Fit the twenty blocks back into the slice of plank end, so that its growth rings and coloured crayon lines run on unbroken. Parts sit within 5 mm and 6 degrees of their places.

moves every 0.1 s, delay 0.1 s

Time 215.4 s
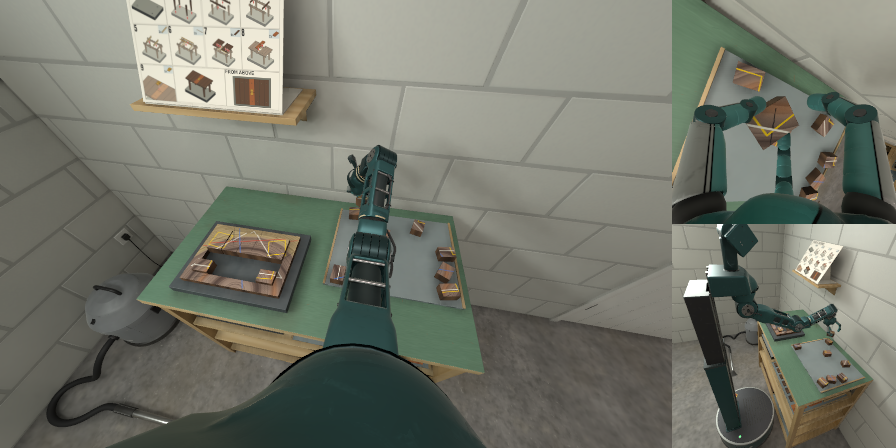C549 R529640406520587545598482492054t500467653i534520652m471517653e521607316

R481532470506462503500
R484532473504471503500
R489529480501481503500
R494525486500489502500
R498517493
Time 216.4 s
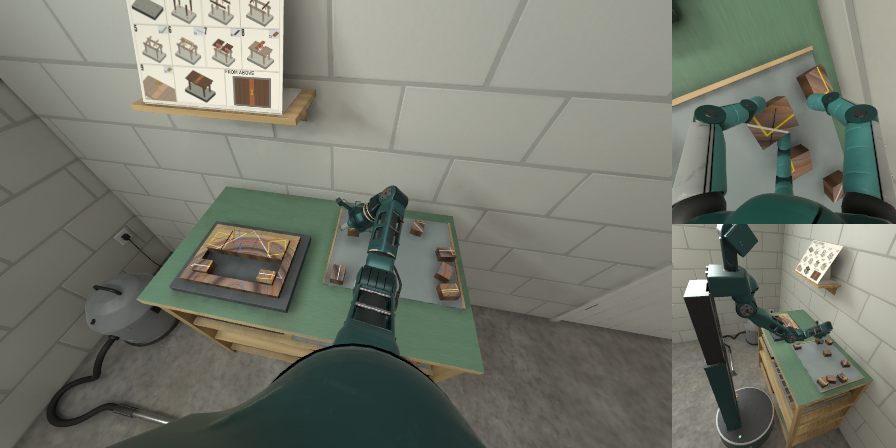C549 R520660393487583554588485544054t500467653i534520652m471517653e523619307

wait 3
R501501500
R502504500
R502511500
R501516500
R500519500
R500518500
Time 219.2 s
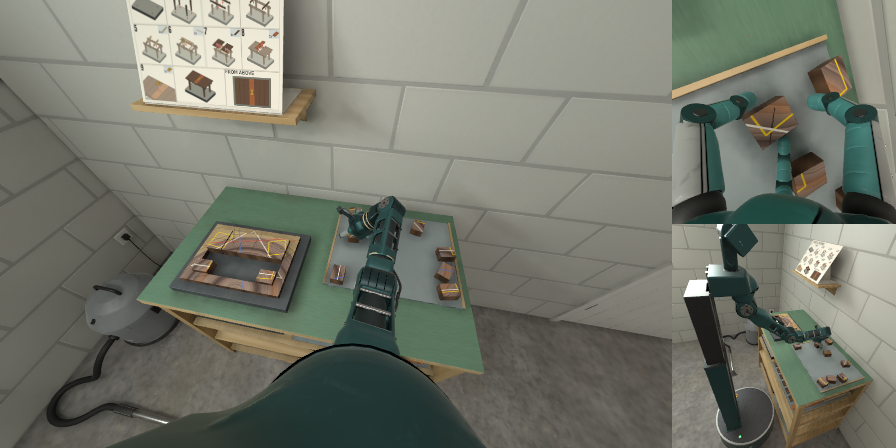C549 R520669393487583554588485544070t500455652i535520652m461522653e524619307

R500475500
R500470500499501499500
R501470503497506498500
R501474505495511496500
R502482507492520494500
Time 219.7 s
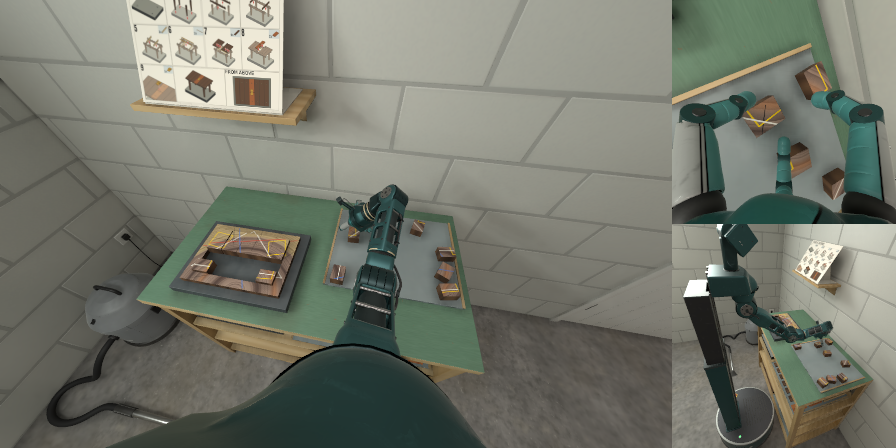C549 R521656394494585552591484538074t500454653i539523652m461523653e523617309

R502488508490530492500
R502493506489539491500
R502495503490546492500
R501497500494549493500
R500499497497550493500
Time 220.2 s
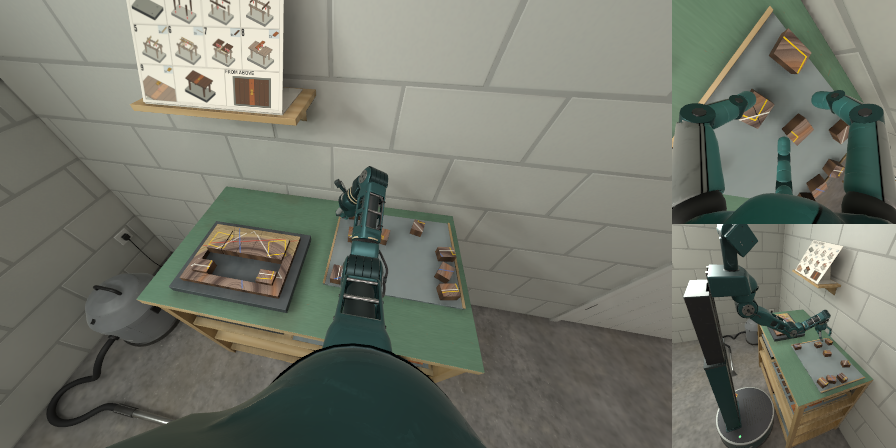C549 R523652396530591530595474484074t500454653i539523652m461523653e513614313

R500502494501550493500
R500504493505549493500
R499508492508544493500
R498512492508536494500
R498516492507526495500
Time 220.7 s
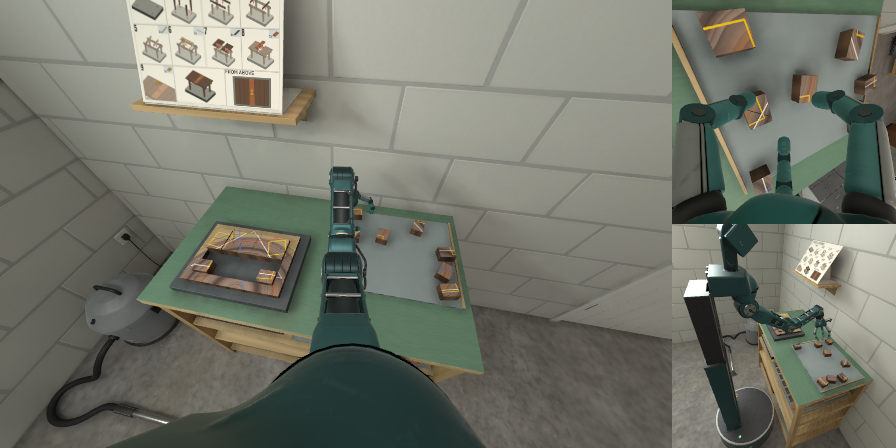C549 R524654392552586499549470418074t500454653i539523652m461523653e503614314

R498518494505516497500
R499517496502508498500
R500512499
R500507500
hold
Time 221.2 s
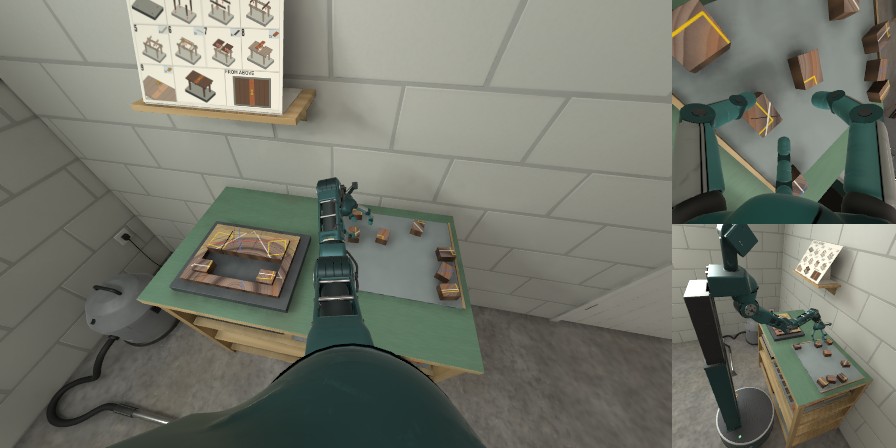C549 R523661390554584492530472409074t500454653i539523652m461523653e500615313

hold
hold
hold
R501507499
R501514498501499501500
R501517498
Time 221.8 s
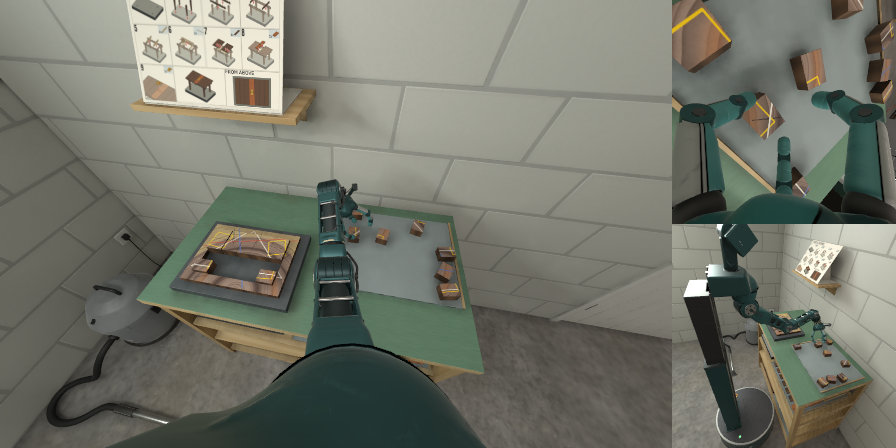C549 R523664390554584493530473409074t500454653i539523652m461523653e501617312

R500514500
R500510500
R500505500
R500502500
hold
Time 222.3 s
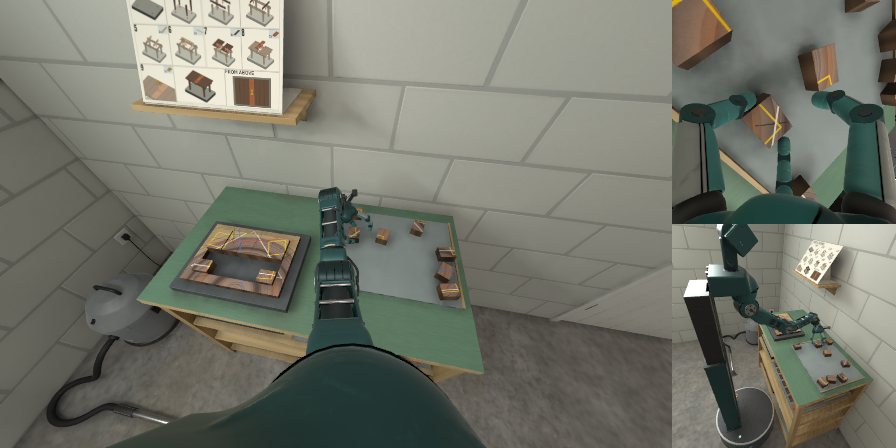C549 R523669389554584494531473409074t500454653i539523652m461523653e501618311

hold
hold
Rt500507500m506497500
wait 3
Rt500503500m505497499
Rt500505499m506496498
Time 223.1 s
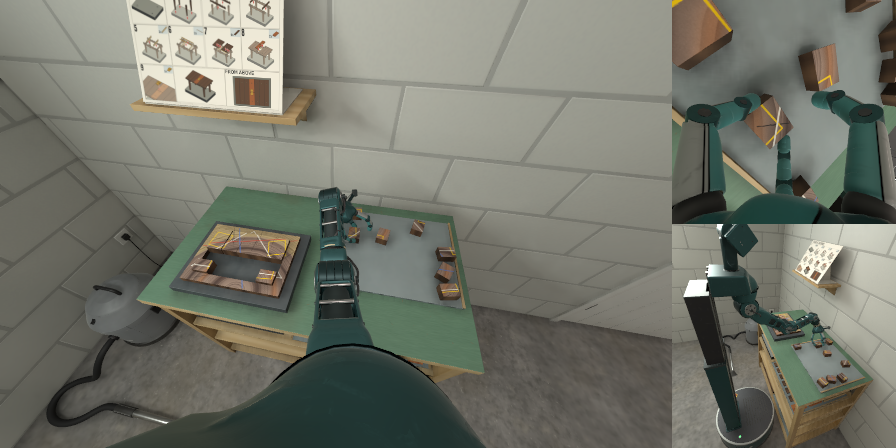C549 R523669389554584494531474409067t500460653i539523652m465520653e501618311

Rt500506499m508495498
Rt500507498m509495497
hold
Rt500508498m510494498
hold
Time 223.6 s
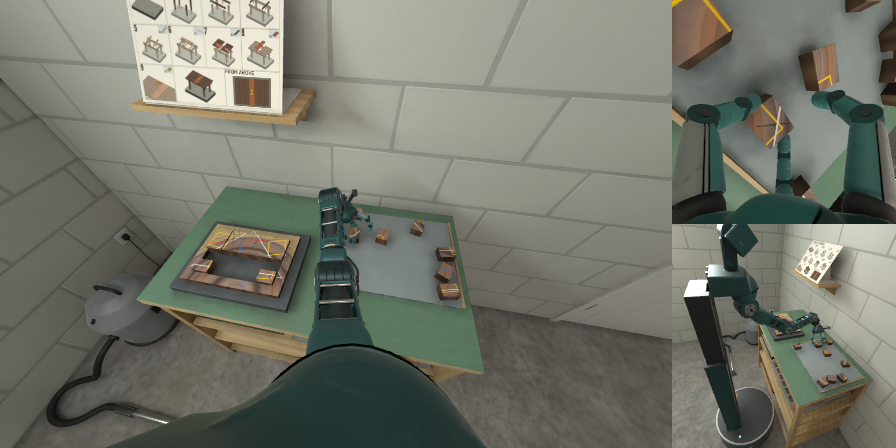C549 R523669389554584494531474409066t500461652i539523652m466520652e501618311

hold
R500492500
R500484500
R499476500
R497472500
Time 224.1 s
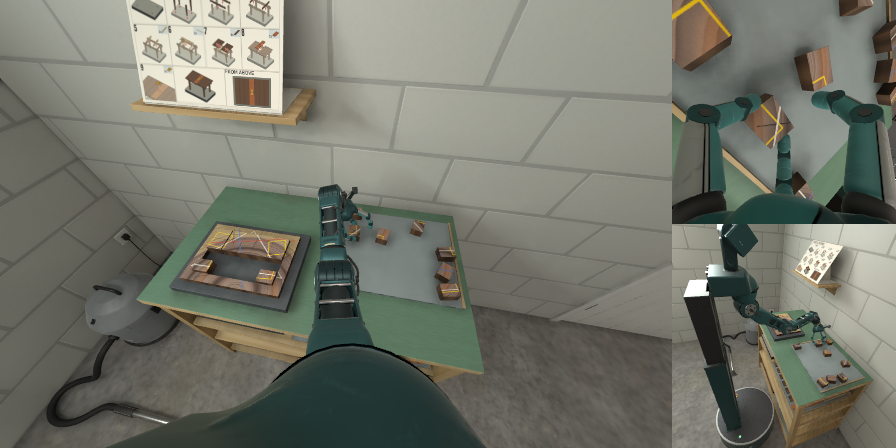C549 R523662389554584494531474409066t500461652i539523652m466520653e501617311

R491470500500497500500
R484470499499494500500
R470472496499488500500
R458473492498483500500
R445480484497476500500
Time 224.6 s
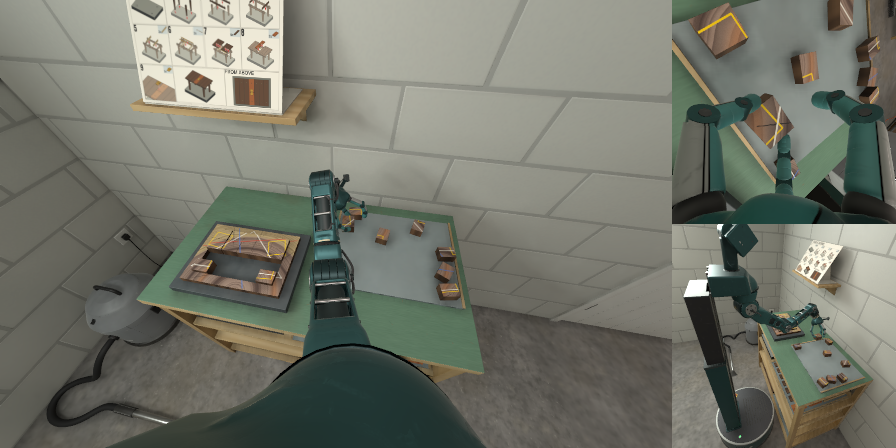C549 R509647388554584503548473417066t500461652i539523652m466520653e496618310

R439487478496471501500
R436497472495467501500
R437502469496465501500
R438506467497463501500
R440507466498462502500
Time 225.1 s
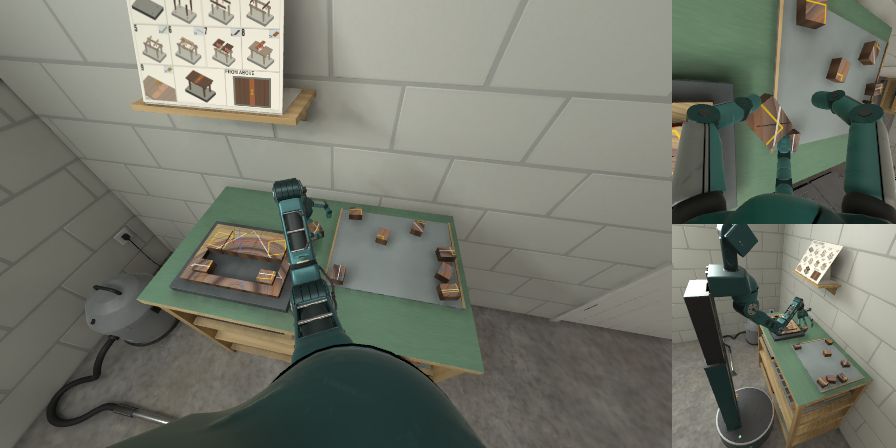C549 R480646375545585526584470455066t500461652i539523652m466520653e486627299

R440507464500461502500
R443506463502461502500
R449505464503464502500
R458504468503469502500
R470506476502477502500
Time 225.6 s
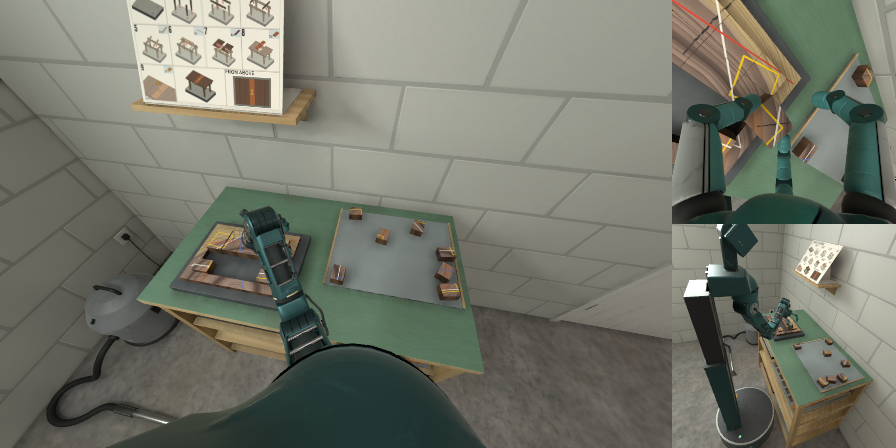C549 R451649357515584552595473518066t500461652i539523652m466520653e483636286

R480508485501485501500
R490509493501493501500
R496508497
R500505499
R500502500499500500500
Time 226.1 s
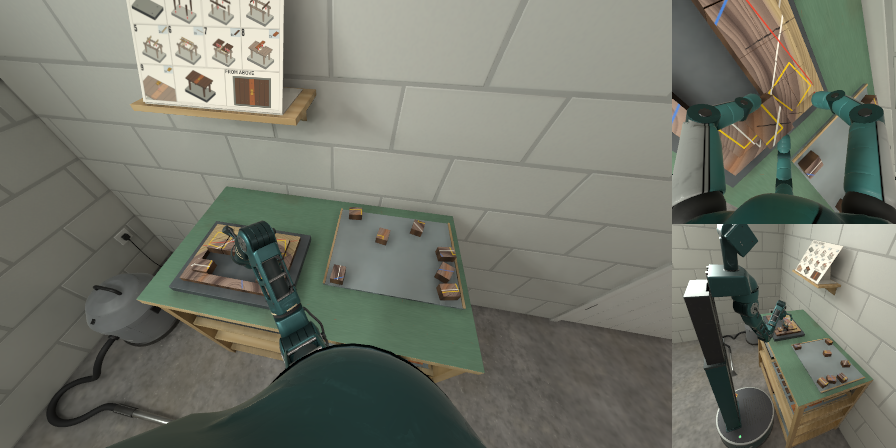C549 R446653354509584554593473526066t500461652i539523652m466520653e484638281

hold
hold
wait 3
R501501500
R502504500
R502510500500501500500
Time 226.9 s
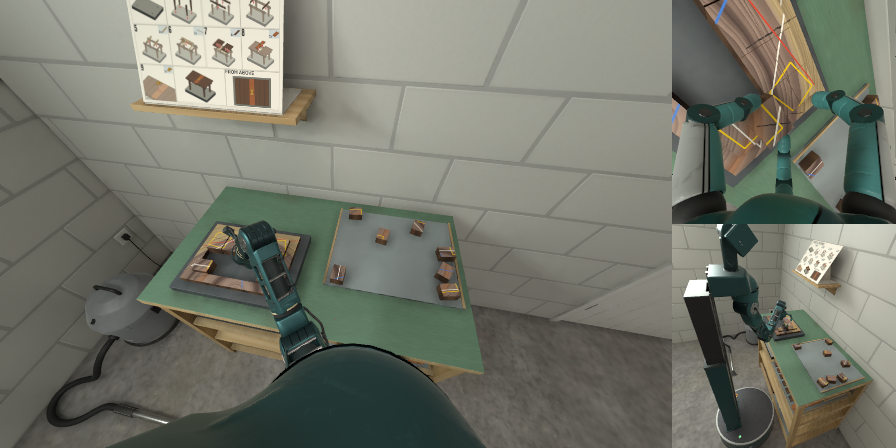C549 R447653354509584553593473526066t500461652i539523652m466520653e484639281

R501514500
R500517499
R500516499
R501512499
R502508500
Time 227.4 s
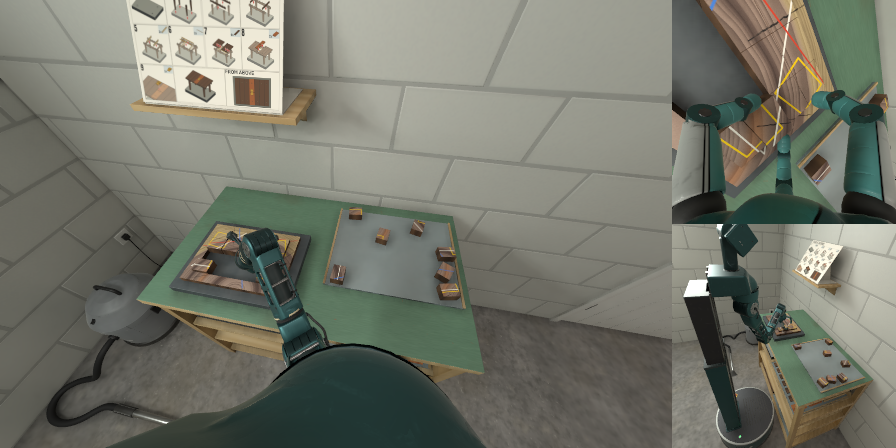C549 R447660354510584553593473525066t500461652i539523652m466520653e486641278

R503504500
hold
R502500500
Rt500501500m501500500
Rt500502500
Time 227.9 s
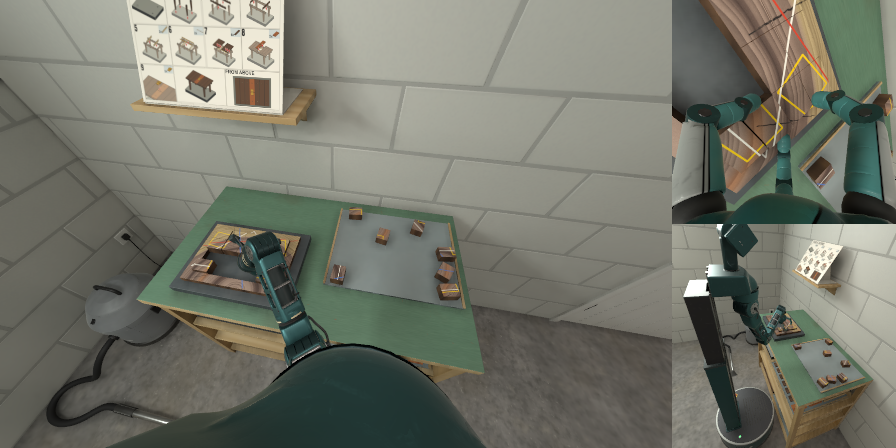C549 R448662354509584553593474526066t500460652i539523652m466519653e486641277

Rt500503500
Rt500491500m491505500
Rt500483499m489507500
Rt500482499m488507500
Rt500493499m495503499
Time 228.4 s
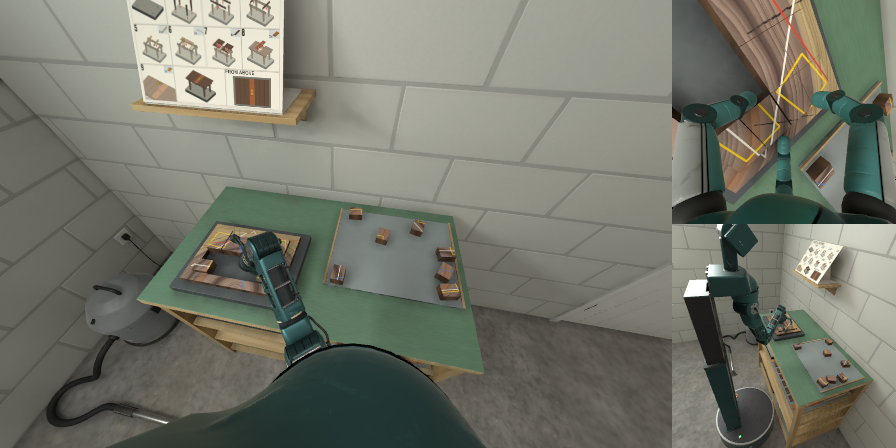C549 R448662354509584553593473525081t500448653i539523652m458524653e486641277

Rt500503500m500500499
Rt500507500m503499499
Rm502499500
R500500500t500503500
hold
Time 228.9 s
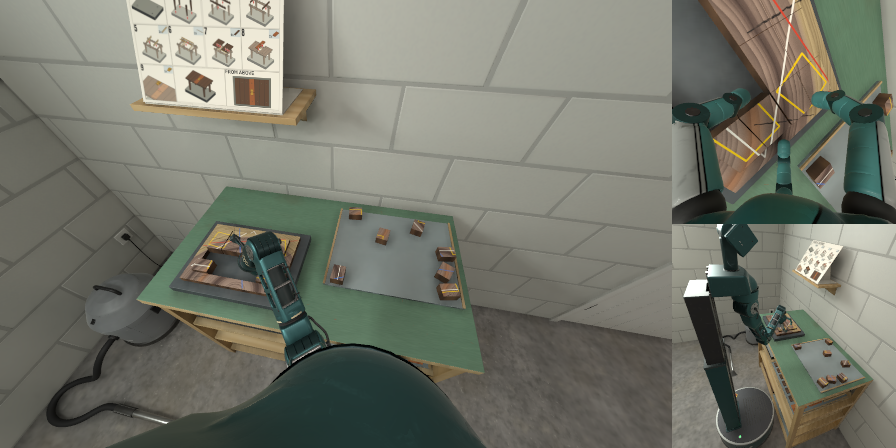C549 R448662354509584553593473526080t500449652i539523652m457525652e486641277

hold
R500494500t500505500i496498500m505497500
R501486500t500511500m509495500
R504480502500501500500i496498500m504498500
R509479505499504499500t500505500m504498500
R520486510496508499500t500502499i496497499m504498499
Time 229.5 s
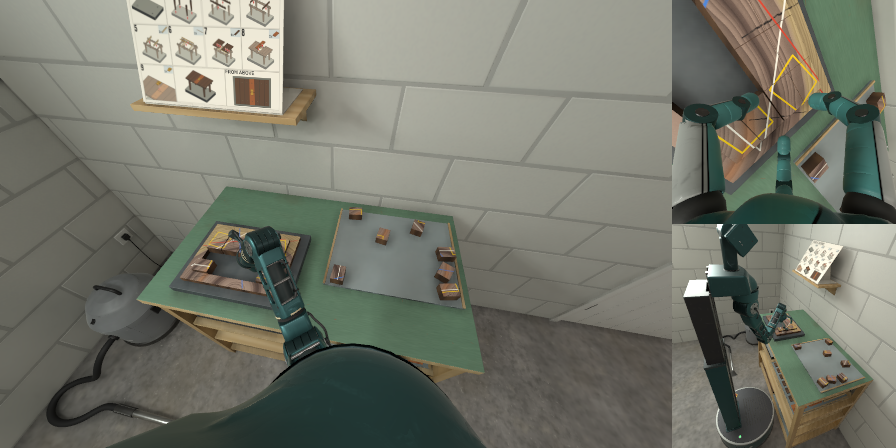C549 R450654355512584552594473523066t500459652i535520652m463521652e485639281

R532494516494513499500t500508498i487493497m513493497
R546500521493518499500t500501500i499499500m501499500
R556501524492522499500t500499501i503502501m499501501
R562501523492524499500
R564500522492524499500
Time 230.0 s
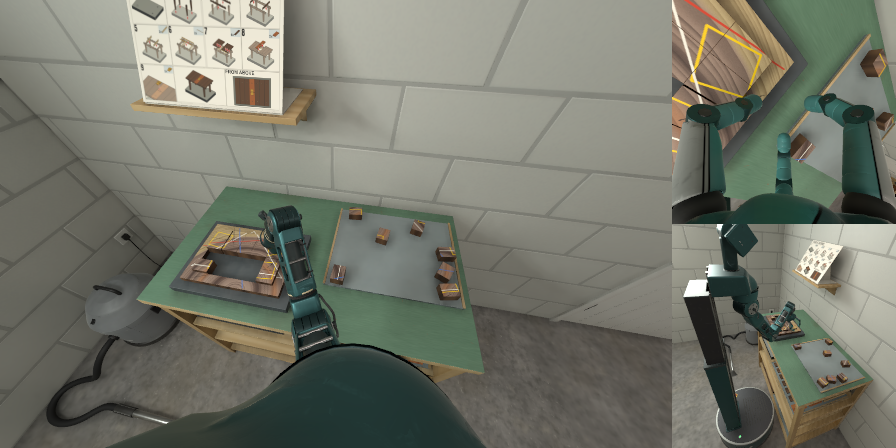C549 R474654364526590536596473496061t500461652i533519652m467519652e491635291

R566499520493524499500
R567498518494524500500
R567499516495524500500
R568499514496523500500
R568498511497522500500
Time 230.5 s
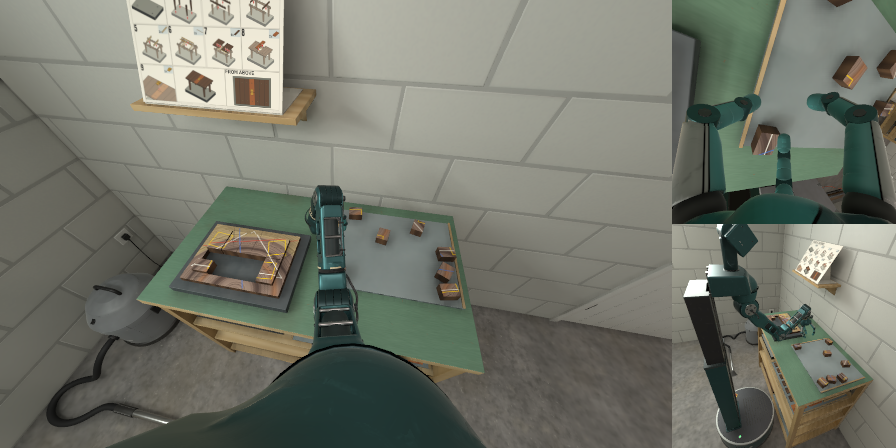C549 R508654373536592512587471460062t500461652i534520652m466519652e503628301

R568498509498521501500
R569498508499520501500
R569498506500520501500
R569498504501519501500
R569498502502518500500
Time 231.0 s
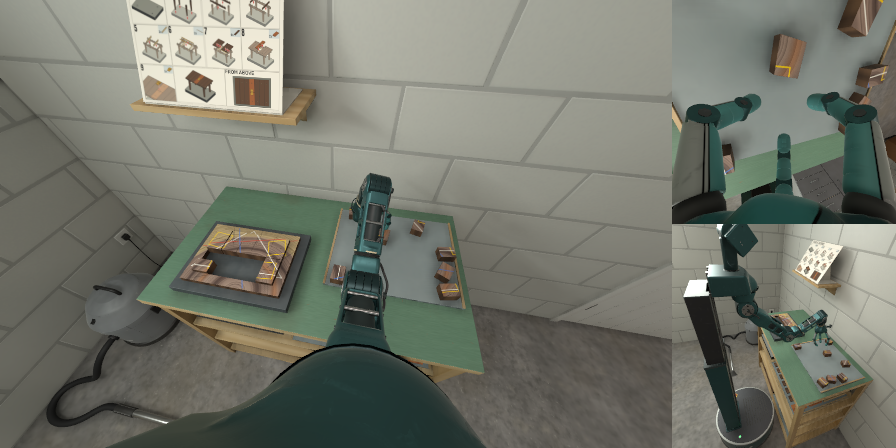C549 R543653376535594496568472432062t500461652i534520652m466519652e520620307

R569499499503517500500
R569500497504517500500
R569501495505516499500
R569502493505515499500
R567505489505514499500
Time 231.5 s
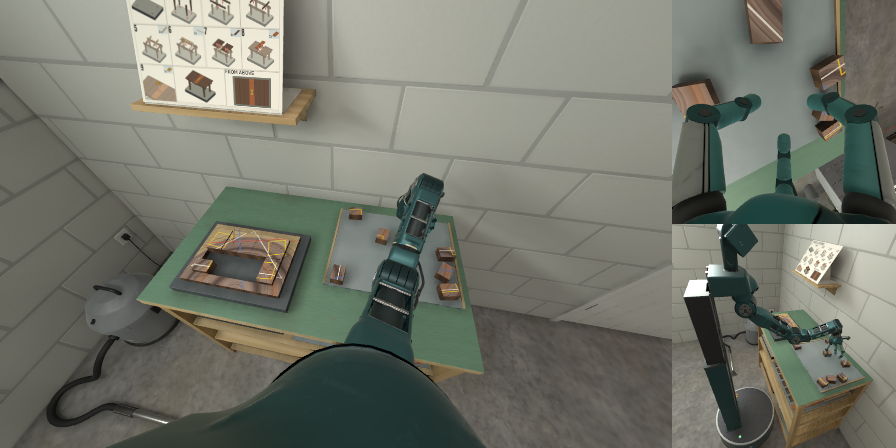C549 R579654374533594492545477414062t500461652i534520652m466519652e537612307

R565507487505514498500
R557509485505512497500
R546509486504509497500
R532512489503506498500
R520514493502504499500
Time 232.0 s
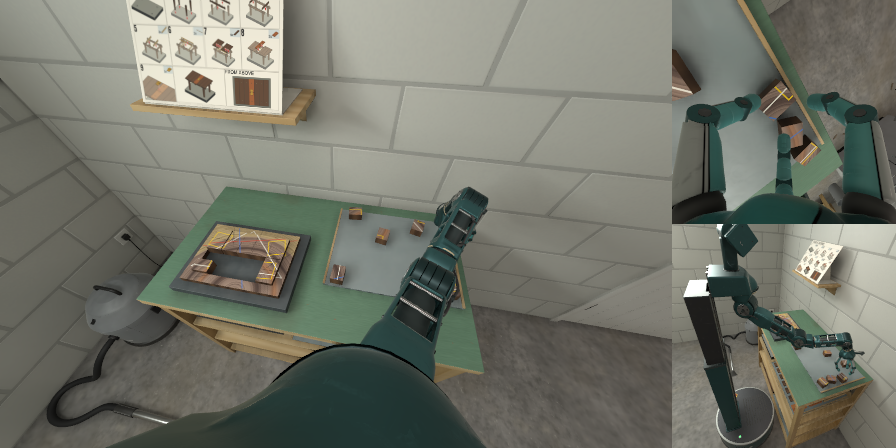C549 R605658367534594492527482405062t500461652i534520652m466519652e550606303

R509514497
R503511499
R499506500
R499502500
hold
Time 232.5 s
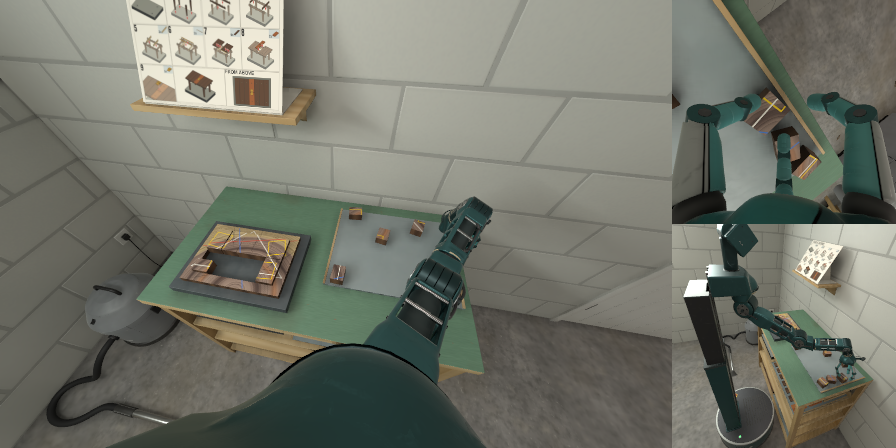C549 R608663366535594492525482405062t500461652i534520652m466520652e551606302

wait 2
R499507500500500499500
R498513500
R498516500
R499513501
R500510500
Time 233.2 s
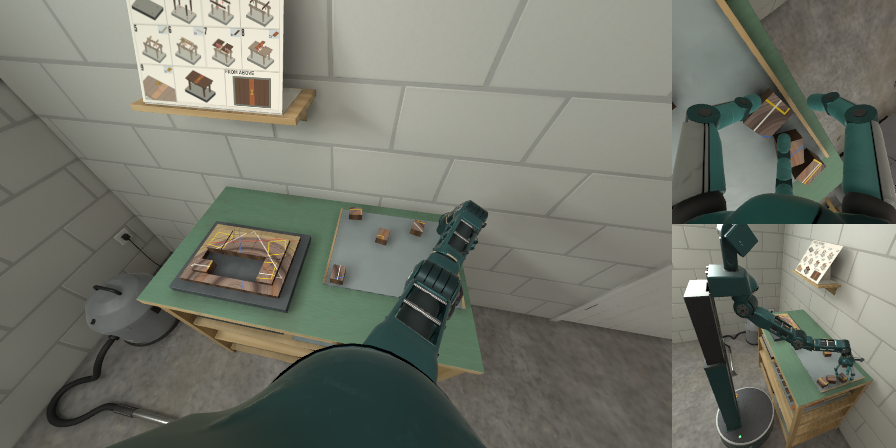C549 R607668366535593492525482405062t500461652i534520652m466519652e550607302

R500505500
R500502500
hold
R500500500
hold
Rt500506500m505497500
hold
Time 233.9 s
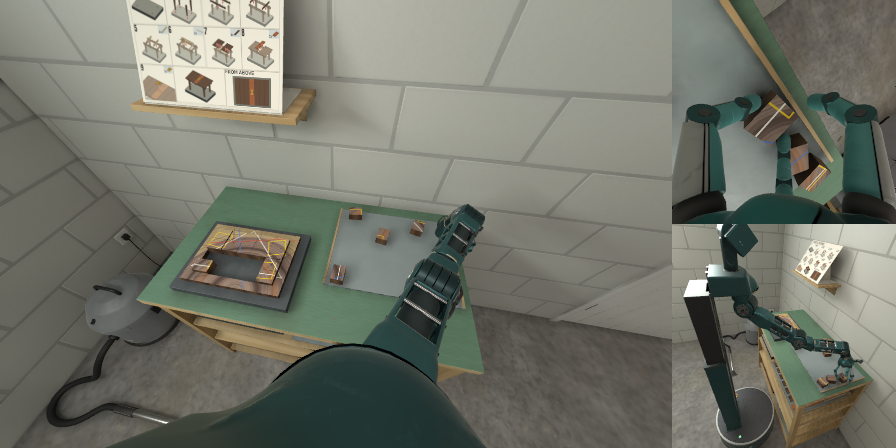C549 R607670366535593492525482405062t500461652i534520652m466519652e550606303

hold
Rt500502500
Rt500503500m503498500
Rt500504500m504498500
Rt500505500m505497500
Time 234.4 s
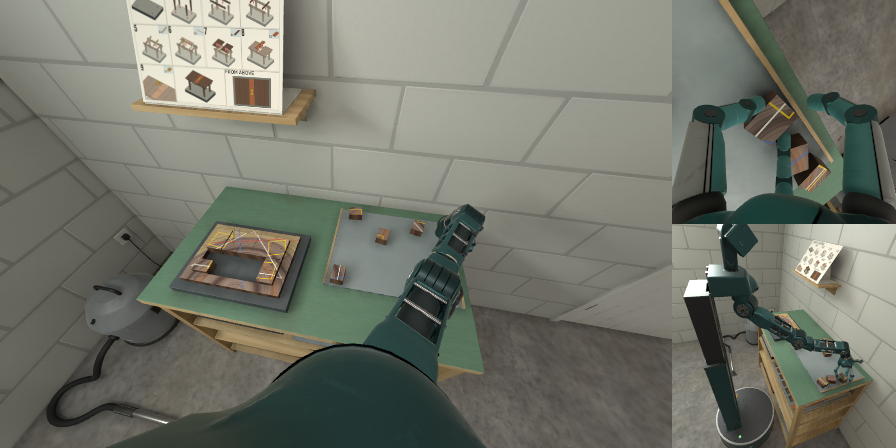C549 R607670366535593492525482405055t500466653i534520652m470517653e550606303

Rt500506499m506496499
Rm507496498
Rt500505497
hold
hold
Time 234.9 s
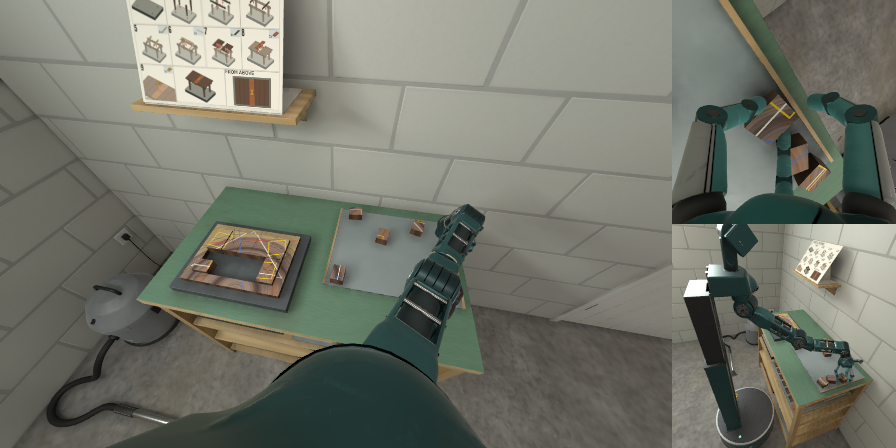C549 R607670366535593492525482405054t500467652i534520652m471517653e550606303

hold
R500493500
R500485500
R500476500500499500500
R498473501499498499500
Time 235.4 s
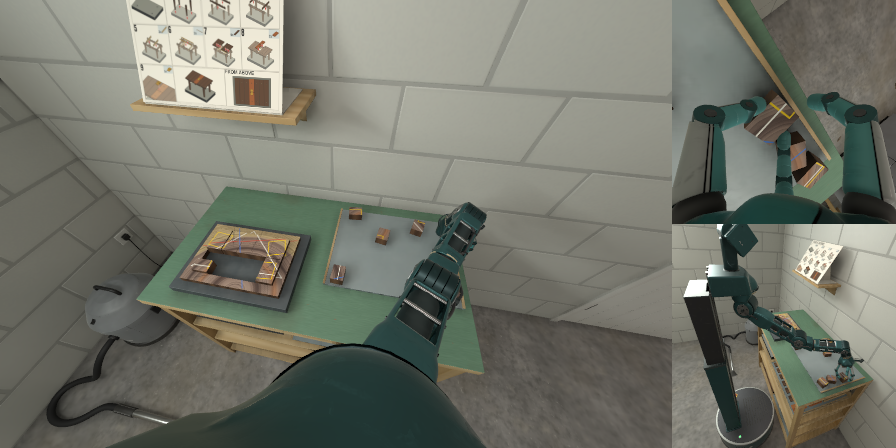C549 R607666366535593492525482405054t500467652i534520652m471517653e550607302

R494474506498493497500
R489478511496486495500
R482481518493476491500
R475481524491467488500
R469483527489460486500
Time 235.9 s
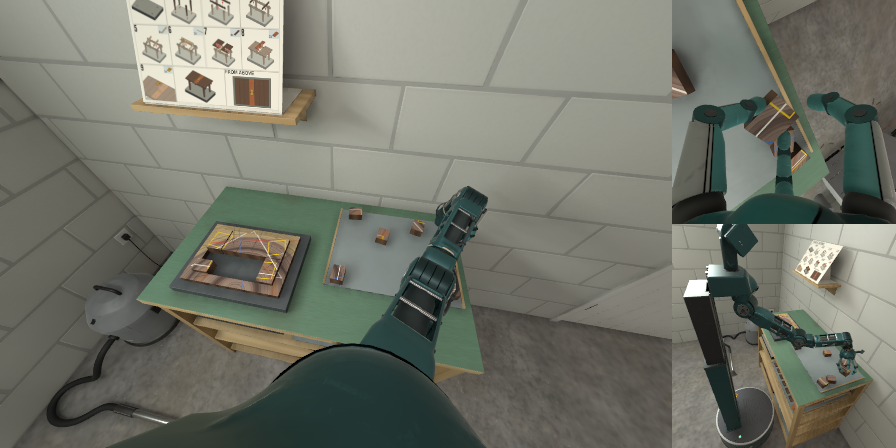C549 R601653373548588498551470420054t500467652i534520652m471517653e545607306

R465484528488456485500
R462487528487454484500
R460490528487453484500
R458493526488453485500
R456495525488453485500
